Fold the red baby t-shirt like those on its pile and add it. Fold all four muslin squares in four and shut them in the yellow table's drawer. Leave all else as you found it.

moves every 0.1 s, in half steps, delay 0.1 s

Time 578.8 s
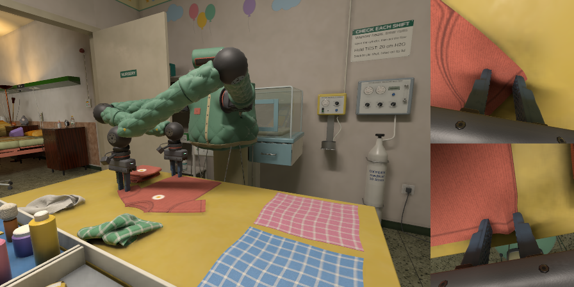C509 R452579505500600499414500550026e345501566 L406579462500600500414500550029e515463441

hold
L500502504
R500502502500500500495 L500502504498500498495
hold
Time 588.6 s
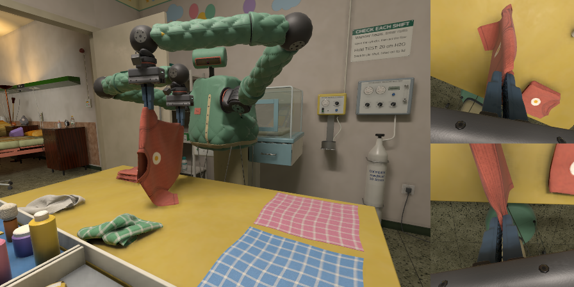C509 R462515492499600500403499524004e355466556 L446497434500600500403500524004e570434450

R480456478500474500500 L542454470500474500500e522496508
R480458474500472500500 L540456468500472500500
R478462472500472500500 L538460468500472500500
R478466472500472500500 L536464470500472498500
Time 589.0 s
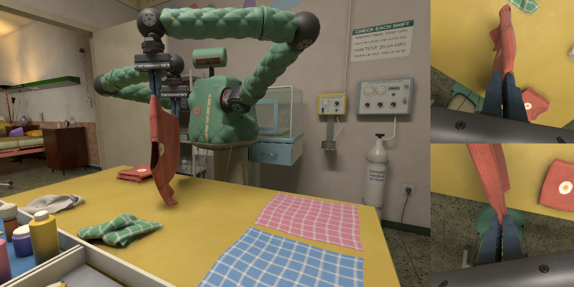C509 R458507486499600501400499506004e355463557 L454488427500600500400500506004e578433453

R478470470498472500500 L534468472500472498500
R478474470498472500500 L530472474498472500500
R478478468500472500500 L528478476498472500500
R478482466500472500500 L526480478498472500500e502498502
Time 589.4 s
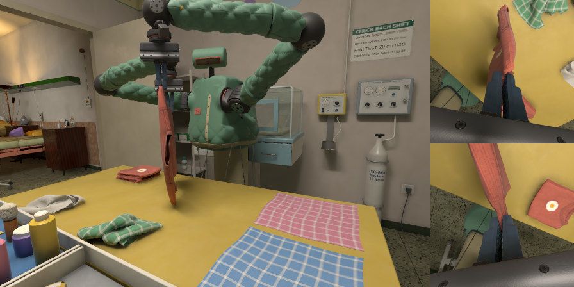C509 R453501479500600500401500485004e355463557 L461483421500600499401500485004e583433455

R476486464500472500500 L524484478500472500500e498496502
R474486462500472500500 L522484478500472500500
R472486460500474500500e512502488 L522486478500472500500
R472486458498474500500 L522486478498472500500
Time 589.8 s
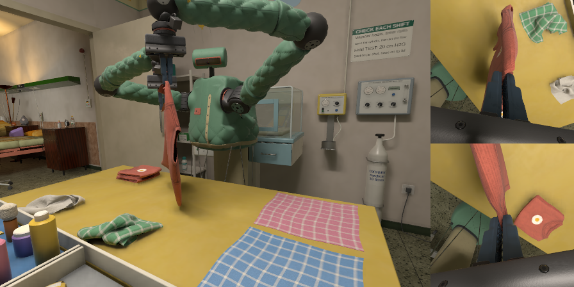C509 R448499471500600501406500466004e356463556 L466480415500600500406500466004e586432456

R471486454498472500500 L522486480498472500500
R471488454498472500500 L520486480500472500500
R469490452500472502500 L516488480500472500500
R467490450500472502500 L514488482500472500500
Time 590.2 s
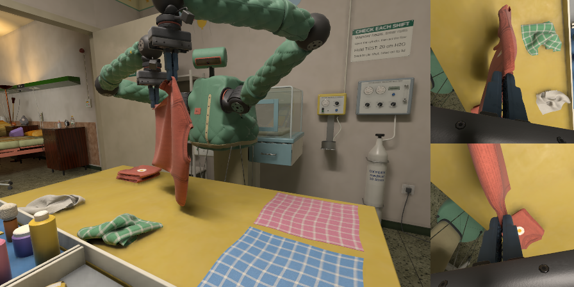C509 R442497461500600500415500448004e358463554 L470478410500600500415500447004e588433457

R467490448500472500500 L514490484498474500500e490496498
R465490446498472500500 L514490484498474500500
R465492446498472500500 L512490484500472500500e488510490
R465492446498474500500 L510490486500472500500e486524482
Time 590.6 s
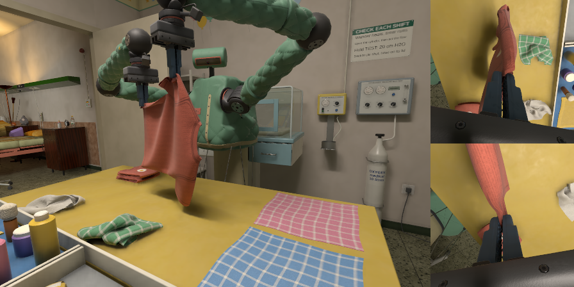C509 R435495449500600501427500431004e362464550 L473477406500600499427500431004e589432458

R465494442498474500500 L508494486500474500500e486520484
R465494444498474500500 L506494488500474500500
R467494450500478502500 L504492492500476500500
R474494462500482502500 L500494496498482500500
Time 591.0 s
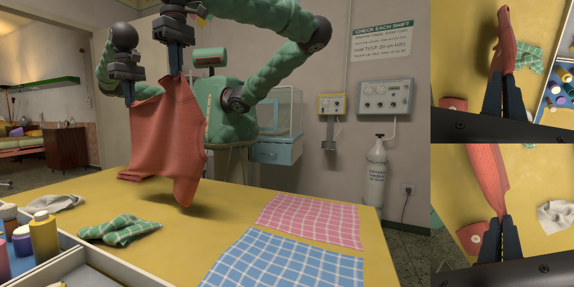C509 R427495437500600500442500419004e366464546 L475476402500600500442500419004e589435456

R482496472498486500500e532500476 L500494500498486500500
R488496484498490500500 L500496500500492500500
R494496494 L500496502500496500500
hold
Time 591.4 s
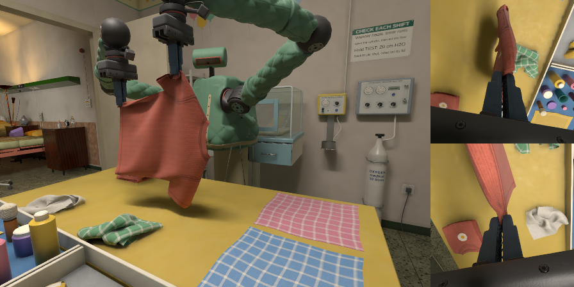C509 R424494431500600500450500414004e370463544 L475476401501600500449500414004e589434456

hold
hold
hold
hold
